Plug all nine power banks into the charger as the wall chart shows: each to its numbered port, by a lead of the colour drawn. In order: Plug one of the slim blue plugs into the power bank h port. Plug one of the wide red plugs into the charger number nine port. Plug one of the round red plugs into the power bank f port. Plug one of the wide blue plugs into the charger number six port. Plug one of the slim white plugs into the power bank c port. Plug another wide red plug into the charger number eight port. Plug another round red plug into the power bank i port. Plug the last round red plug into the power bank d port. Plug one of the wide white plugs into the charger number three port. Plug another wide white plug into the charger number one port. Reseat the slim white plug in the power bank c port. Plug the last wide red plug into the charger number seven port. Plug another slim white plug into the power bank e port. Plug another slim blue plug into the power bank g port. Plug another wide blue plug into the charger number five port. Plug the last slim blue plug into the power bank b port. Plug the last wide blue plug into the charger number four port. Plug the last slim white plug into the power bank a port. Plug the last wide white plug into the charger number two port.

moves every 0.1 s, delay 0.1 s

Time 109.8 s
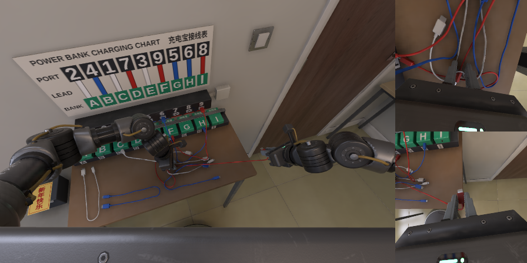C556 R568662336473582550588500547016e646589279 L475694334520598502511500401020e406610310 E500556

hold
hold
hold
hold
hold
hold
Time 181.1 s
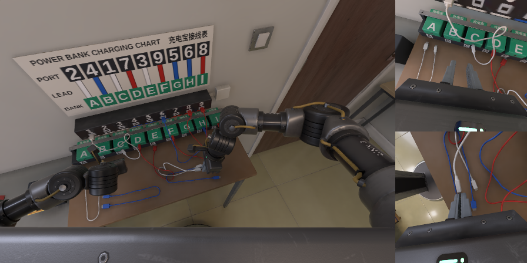C556 R508680325477597496484500599003e583598323 L418670326467577555591510541026e369618259 E500556

L504524528502494493500
L496517531500496495500
L492513530499496497500
L492510526500497498500
L494507521500498498500
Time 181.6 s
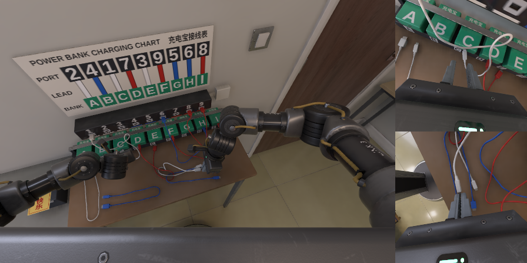C556 R508680325476597496484500599003e584598323 L419680340469579553587501549026e374618271 E500556

L496503513500499499500
hold
hold
hold
hold
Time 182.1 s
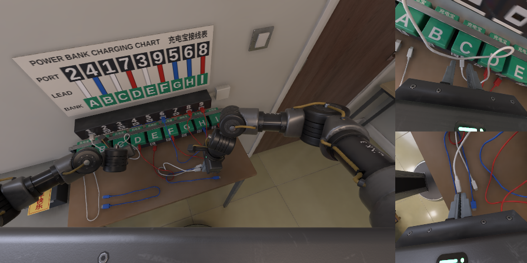C556 R508680325476597496484500599003e583598323 L417682345469579553586500550026e375618273 E500556

L500503502500499500497
L499506504501498500497
L498510505501498500500
L497511505500497500500
L498510505500497500500
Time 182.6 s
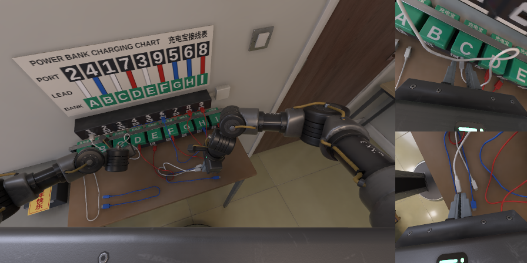C556 R508680325476597496484500599003e583598323 L416685346467579553585500553023e375617276 E500556

L498508504
hold
hold
hold
L500500500500499500477
hold
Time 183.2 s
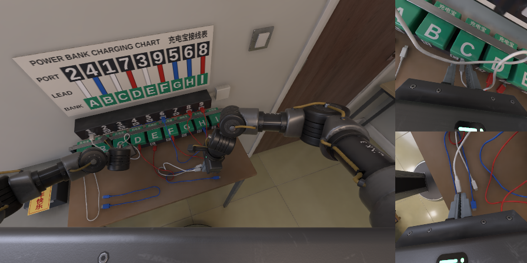C556 R508680325476597496484500599003e583598323 L416687348466578552584500555023e376616278 E500556

hold
hold
hold
hold
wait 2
L500499499497505499500e496498498
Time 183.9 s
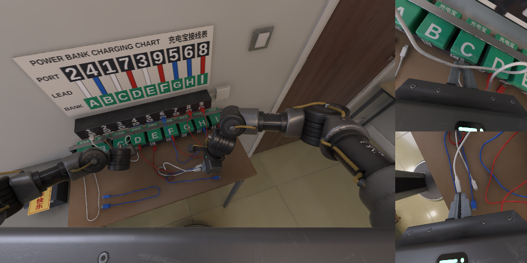C556 R508680325476597496484500599003e583598323 L416687348466579552583500555011e376617278 E500556

L500499499494510497500
L499498499492513496500
L499498499492513496500
L498498499492513496500
L498499500493512497500
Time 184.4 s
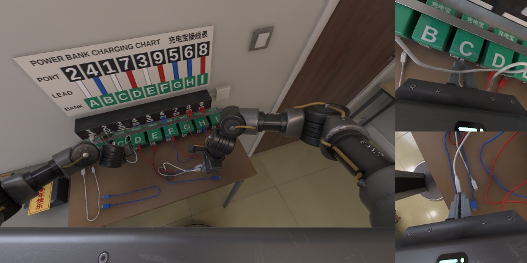C556 R508680325476597496484500599003e584598323 L415687347477585548591500542011e375617274 E500556

L498499501495508498500
L498500503
L498500506
L497500508
L497500510
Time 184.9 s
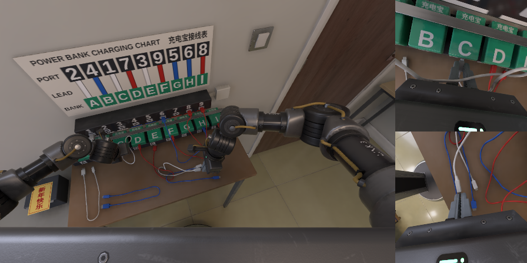C556 R508680325476597496484500599003e583598324 L415686347486589544595500531011e373616275 E500556

L497500510
L497500509
L498500506
L499500502
L500500497
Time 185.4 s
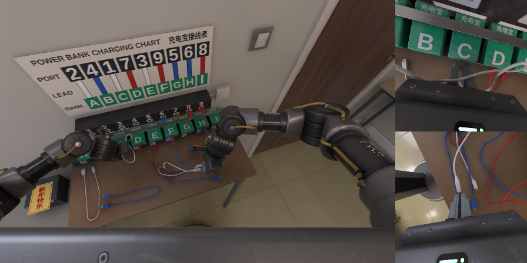C556 R508680325476597496484500599003e583598324 L414686349486589543595500531011e374616277 E500556

L501500496
hold
hold
hold
R497498499503497501500 L501500497499501500514
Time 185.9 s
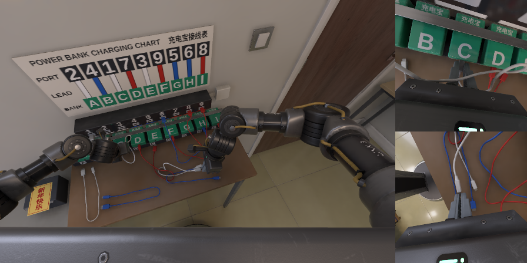C556 R508680325476597496484500599003e584598323 L415686348485588545595500532011e374616274 E500556

R492497499506494501500 L501499496499501500512
R487496498510490502500 L503494491
R484495497513488503500 L504488484500500500500
R482495497514487504500 L506483478502501499500
R481495498514486505500 L509480471503504498508e485492485
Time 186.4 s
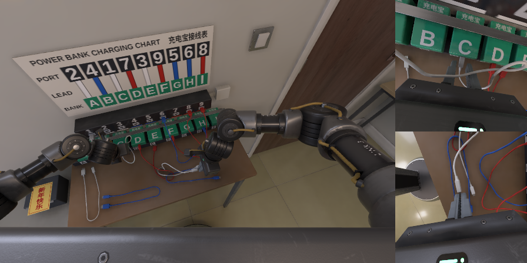C556 R503679324473596507470485594003e581599323 L416683344486588545595500531023e372615273 E500556

R482495499514487506500 L513480465505508495500
R481495499514486507500 L517479460507512493500
R481495498513486507500 L520480457508514491500
R481495497513486508500 L522480459509516490500
R481495497512487509500 L526482467508516489500
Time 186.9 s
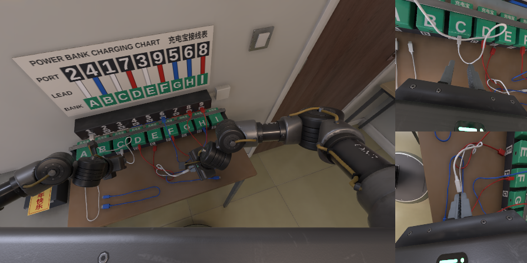C556 R494677324462591519454464581003e582601322 L422674328500585553598489517031e362609259 E500556

R481495498512487509500 L531484477507516488500
R481494499512486509500e511507493 L537487485506516487500
R481495499511486510500e511508492 L539490489504516487500
R481495499511486511500e511509491 L540491490503516487500
R481495498510486512500e509510491 L540491490502516487500
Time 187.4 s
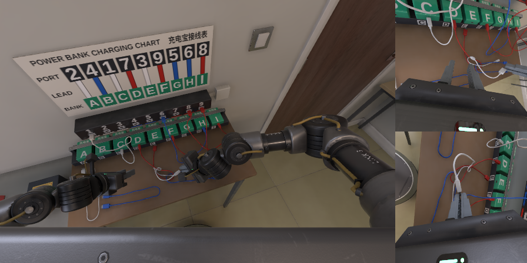C556 R484674322442578525444440557003e588607317 L440667316534575557594468486031e357605245 E500556

R481495498510486512500e507509491 L540492490501516487500
R481495498509487512500e504509492 L540493491500515488500
R481495498509487512500 L537497494499513490500
R482495498508487512500 L533501498499510492500
R484495498506489511500 L525505503499507495500
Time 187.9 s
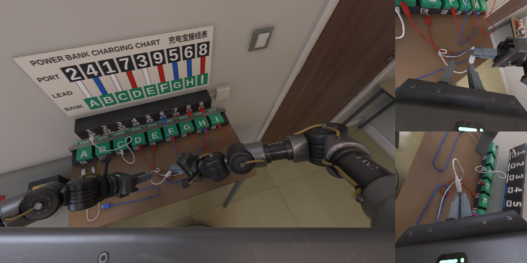C556 R475672322424561521447422533003e589611314 L459664312561565546580451464031e361611250 E500556

R488496499505491509500 L517508504
R493498499 L509506504499501499500
R498499499501498502500
hold
hold
